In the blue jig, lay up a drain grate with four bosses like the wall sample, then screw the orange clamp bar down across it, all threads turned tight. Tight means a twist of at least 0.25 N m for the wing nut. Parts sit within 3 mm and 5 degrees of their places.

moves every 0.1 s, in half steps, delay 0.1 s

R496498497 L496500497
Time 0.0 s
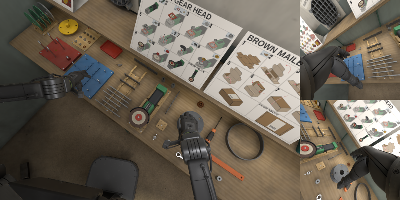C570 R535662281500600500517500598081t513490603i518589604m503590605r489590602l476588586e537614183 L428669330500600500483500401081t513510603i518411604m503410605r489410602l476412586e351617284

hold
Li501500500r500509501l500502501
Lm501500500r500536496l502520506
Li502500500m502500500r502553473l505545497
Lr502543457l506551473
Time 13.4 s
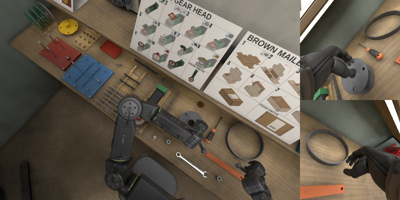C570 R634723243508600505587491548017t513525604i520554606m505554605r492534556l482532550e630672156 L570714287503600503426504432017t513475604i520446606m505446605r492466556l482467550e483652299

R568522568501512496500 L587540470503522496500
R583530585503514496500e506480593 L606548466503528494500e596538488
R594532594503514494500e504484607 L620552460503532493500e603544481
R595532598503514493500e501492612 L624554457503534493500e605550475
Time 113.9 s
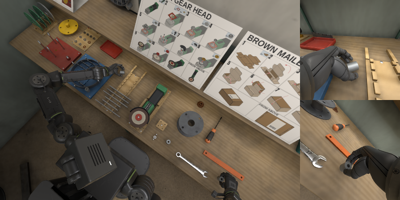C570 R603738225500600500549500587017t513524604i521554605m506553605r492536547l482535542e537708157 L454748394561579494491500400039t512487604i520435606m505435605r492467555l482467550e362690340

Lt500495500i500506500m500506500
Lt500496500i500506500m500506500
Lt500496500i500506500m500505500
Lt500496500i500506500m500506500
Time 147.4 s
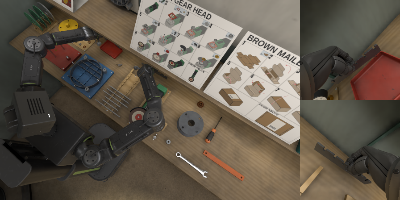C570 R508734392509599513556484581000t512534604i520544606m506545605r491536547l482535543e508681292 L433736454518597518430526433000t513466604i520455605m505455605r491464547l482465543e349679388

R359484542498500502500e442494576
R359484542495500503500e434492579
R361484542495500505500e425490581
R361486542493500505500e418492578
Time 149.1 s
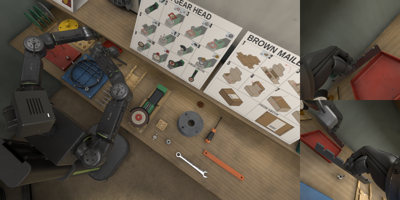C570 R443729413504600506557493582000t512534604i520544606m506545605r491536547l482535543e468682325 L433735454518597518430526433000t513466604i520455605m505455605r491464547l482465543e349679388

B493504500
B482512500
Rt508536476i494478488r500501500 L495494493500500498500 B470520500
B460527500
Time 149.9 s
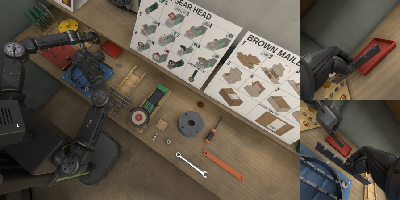C570 R418729402504600506557492582000t513534604i520545606m506545605r491536547l482535543e444682315 L407735444519597518430526433000t513466604i520455605m505455605r491464547l482465543e324679378

B467522500
B478514500
hold
hold
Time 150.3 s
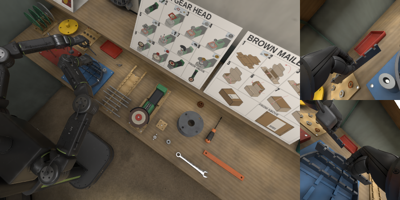C570 R402729396504600506557492582000t513534604i520545606m506545605r491536547l482535543e428682308 L391735438519596518430526433000t513466604i520455605m505455605r491464547l482465543e309679372

hold
hold
hold
hold
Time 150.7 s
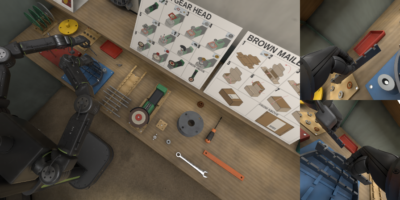C570 R403729396503600506557493582000t513534604i520545606m506545605r491536547l482535543e428682308 L393736438519597517430526433000t513466604i520455605m505455605r491464547l482465543e309679372

R499496496
hold
hold
hold
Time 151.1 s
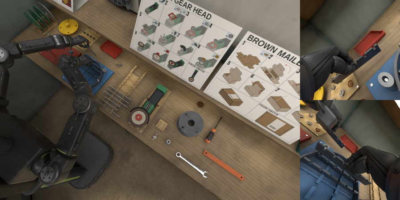C570 R402729396504600506557493582000t513534604i520545606m506545605r491536547l482535543e428682308 L392736438519597518430526433000t513466604i520455605m505455605r491464547l482465543e308679372

hold
R488486479502502500500
R473480462
R458482445504504499500
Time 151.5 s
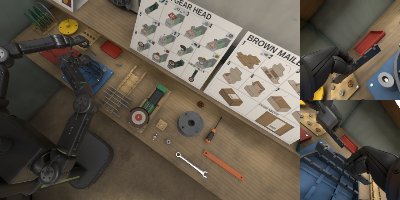C570 R402729395504600506557493582000t513534604i520545606m506545605r491536547l482535543e428682308 L392736438519597518430526433000t513466604i520455605m505455605r491464547l482465543e308679372

R451494438504506499500e507482495
R463516450e502492498
R478532467e500502500
R491532484
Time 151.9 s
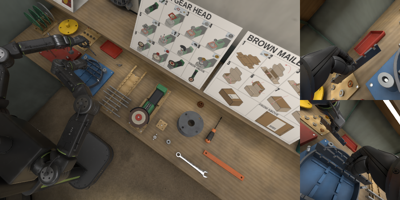C570 R396727388505600509559490580000t513534604i520545606m506545605r491536547l482535543e430679307 L392735438519597518430526433000t513466604i520455605m505455605r491464547l482465543e308679372

hold
hold
hold
Lt506465477i495521488m498519487
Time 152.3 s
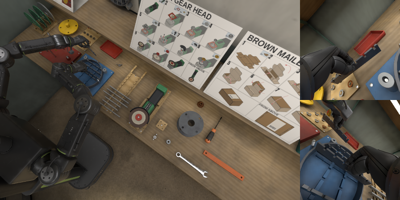C570 R394732386505600509560490580000t513534604i520545606m506545605r491536547l482535543e430680307 L392736438519597518430526433000t513466604i520455605m505455605r491464547l482465543e308679372

hold
Rt506536477i494477487
hold
R503496496
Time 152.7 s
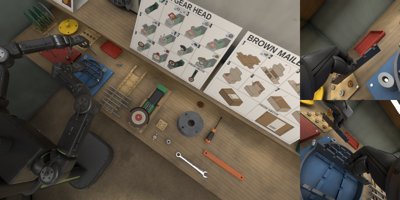C570 R394732386505600508560490580000t513534604i520545606m506545605r491536547l482535543e430680307 L392735438519597518430526433000t513466604i519455605m505455605r491464547l482465543e308679372

R503496494
hold
hold
hold
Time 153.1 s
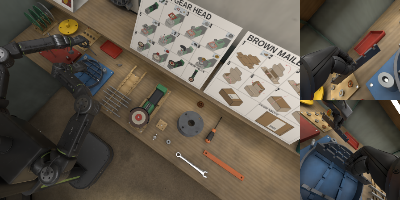C570 R394732386505600508560491580000t513534604i520545606m506545605r491536547l482535543e430680307 L392736438519597518430526433000t513466604i519455605m505455605r491464547l482465543e308679372

hold
R500506498500498500500
R500514500500496500500
R500522500
R498526498
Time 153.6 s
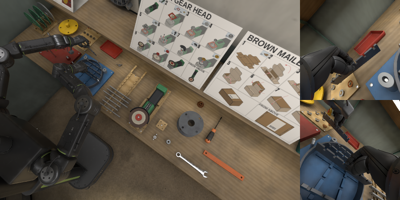C570 R394733386505600508559491580000t513534604i520545606m506545605r491536547l482535543e430681307 L392735438519597518430526433000t513466604i519455605m505455605r491464547l482465543e308679372

R496528491
R492528486
R491522484
R493514484
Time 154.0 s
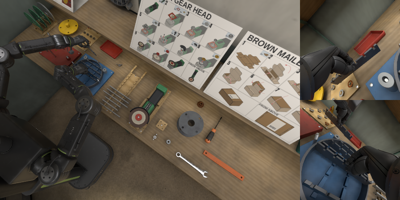C570 R393738385504600508558491581000t513534604i520545606m506545605r491536547l482535543e430683307 L392736438519597518430526433000t513466604i519455605m505455605r491464547l482465543e308679372

R496508489
R499506494
R500508498
R500510498
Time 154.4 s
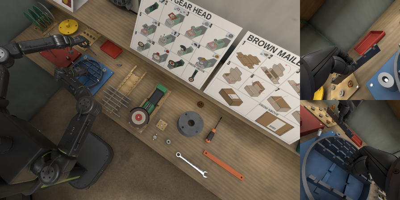C570 R393740384504600508558491581000t513534604i520545606m506545605r491536547l482535543e430685307 L392736438519597518430526433000t513466604i519455605m505455605r491464547l482465543e308679372

R500508498
hold
hold
R501500496t504528485i496482491m498486492
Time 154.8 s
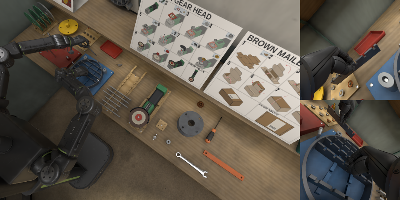C570 R393742384504600508558491581000t513534604i520545606m506545605r491536547l482535543e430686307 L392735438519597518430526433000t513466604i519455605m505455605r491464547l482465543e308679372

R501498496t501510497i499494498m499495498
Rt500499500i500501500m499500500
R499496496t500499500i500501500m500501500
Rt500499499i500502499m500502499
R499496496t500499499i500502499m500502499
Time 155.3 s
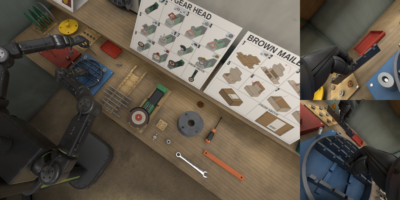C570 R393742384504600508558491581003t512531604i520546606m505547606r491536547l482535543e430686307 L392736438519597518430526433000t513466604i519455605m505455605r491464547l482465543e308679372

R499496496t500495500i500507500m500505500r500499501l500499501
R499492494t500494500i500507500m500506500r500500503 L500494492
R499476496t500496500i500504500m500504500r500499504l501498504 L499482471500498500500
R503458493t500499500 L498470447500496502500
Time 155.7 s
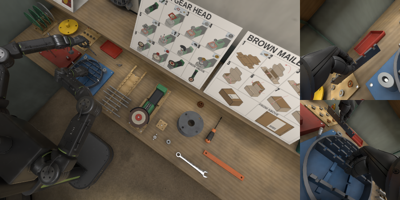C570 R393741384504600508558491581012t512527604i520552606m506551605r492536548l481534543e430686307 L392735437519597518430526433000t513466604i519455605m505455605r491464547l482465543e308679372

R519454477500498502500i500499500r500498505l501499505 L496460416497492504500
R537462454e552472473 L495458391497490506500
R563476429498498502500e574452455 L493462376495488505500
R581488410496500501500r500500502l500500501e581428440 L495466369495486505500
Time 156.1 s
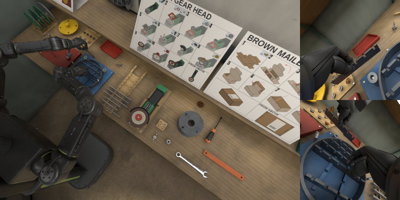C570 R395735381504600508558491581015t512526604i520553605m506553605r492534554l482533549e434682305 L391731427517597517432524431000t513466604i519455605m505455605r491464547l482465543e302675370

R592496396493500503500l500500501e580408426 L495468367495486505500
R597498390493500503500e573402416 L494470364495486505500
R599500387493500503500e575422409 L494472364495488505500
R601502387493500503500e580450401 L491480366495488505500
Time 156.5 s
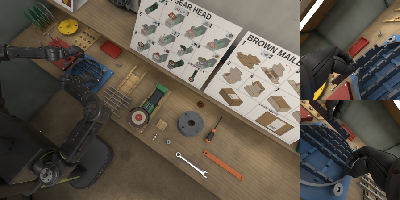C570 R408734367503600507557493582014t512526604i520552605m506553605r492534556l482533550e447670295 L390726407513598516437521425000t513466604i519455605m505455605r491464547l482465543e297671368

R599506387493500503500e583476396 L493502370495488505500
R599508387493500503500e583490388 L495524381495488505500
R597508388491500502500e578498383 L496542404
R594508392 L497546430497494504500
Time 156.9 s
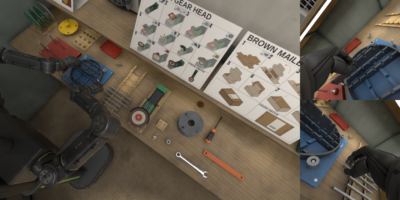C570 R424735350502600504557496582014t512526604i520552605m506553605r492534556l482533550e460663279 L389725387510598515442518421000t513466604i519455605m505455605r491464547l482465543e297669367

R582508404493500503500 L498536457
R566506421 L498520477498498502500
R542504449496498501500
R522502472
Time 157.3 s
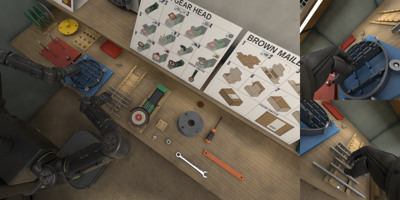C570 R437736334500600501557499582014t512526604i520552605m506553605r492534556l482533550e470665260 L389732378509599514444516419000t513466604i519455605m505455605r491464547l482465543e300670369

hold
hold
hold
hold
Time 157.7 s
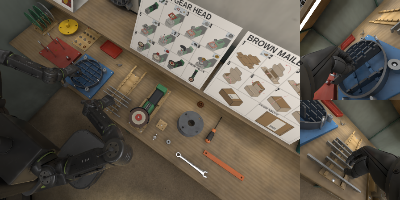C570 R440736331500600500556500583014t512526604i520552605m506553605r492534556l482533550e472665256 L389732378508599513444516419000t513466604i519455605m505455605r491464547l482465543e300670369

Lt505465477m498518488
hold
L500500500
hold
R500500500
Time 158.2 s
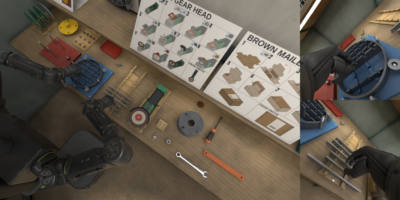C570 R440736331500600500556500583014t512526604i520552605m506553605r492534556l482533550e472665256 L389732378508599513444516419000t513466604i519455605m506455605r491464547l482465543e300670369

L498498500
hold
R498498498
hold
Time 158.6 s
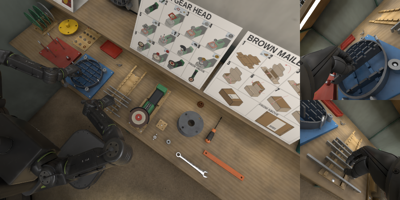C570 R440736331500600500556500583014t512526604i520552605m506553605r492534556l482533550e472665256 L389732378508599513444516419000t513466604i519455605m506455605r491464547l482465543e300670369

R498502498
R498518500500502500500
R496536501
R496548501
R496548501
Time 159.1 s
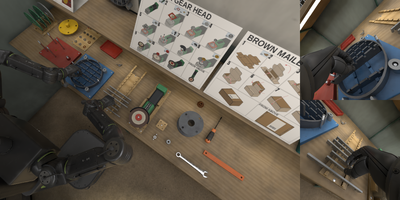C570 R440739331500600500557500582014t512526604i520552605m506553605r492534556l482533550e472667257 L389732378508599513444516419000t513466604i519455605m506455605r491464547l482465543e300670369

R498534500
hold
hold
Rt500501500i500497500m500499501
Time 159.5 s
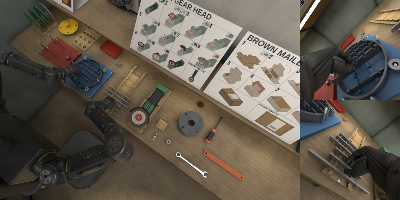C570 R440745332500600500557500582014t512526604i520552605m506552604r492534556l482533550e472670260 L389732378508599513444516419000t513466604i519455605m506455605r491464547l482465543e300670369

R500504498t500504500i500495500m500497501
Ri500495500
Rt500504501i500495500m500497501
Rt500503501i500495500m500496501
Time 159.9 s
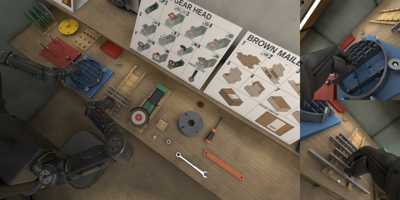C570 R440745332500600500557499582007t512529604i520548605m505549605r492534556l482533550e472670260 L389732378508599513444516419000t513466604i519455605m506455605r491464547l482465543e300671369

Rt500504500i500494500m500496500
Rt500502500i500499500m500495500
Rt501510497i498494498m499496498r500500499
Rt503525488i496487493m499490493r500500498l500500498
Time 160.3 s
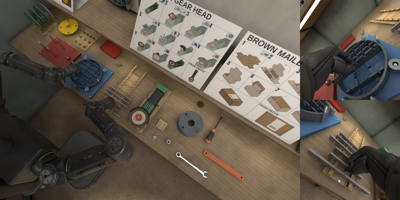C570 R440745332500600500557500582002t512531605i521545606m506545606r492534556l482533550e472671260 L389732378508599513444516419000t513466604i519455605m506455605r491464547l482465543e300671369

Rt506537477i495480489m498483488r500500497
Rt506538475i495478488m498482488l501500498
Rr500500498l501501498
Rr500500498
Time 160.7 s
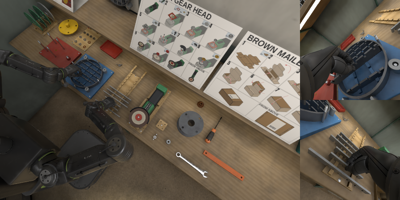C570 R440745332500600500557500582000t512534604i519545606m506545605r492534553l482533548e472671260 L389732378508599513444516419000t513466604i519455605m506455605r491464547l482465543e300670369

Ri495478488r500500498l500500498
Rr500500498l500500498
hold
Rr500500498l500500498
R498496498
